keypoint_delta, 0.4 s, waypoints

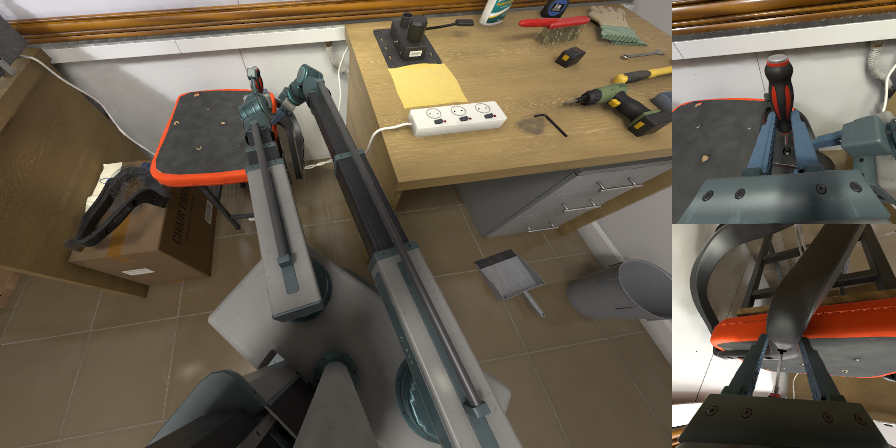R -233 619 786, -63 74 21, -27 4 -96, 47. L -268 526 796, -16 35 92, 99 0 17, 20. Camera 1211, 0 89 45, 100 0 0

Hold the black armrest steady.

R501500500498501494501500511 L495501500489500497528500506
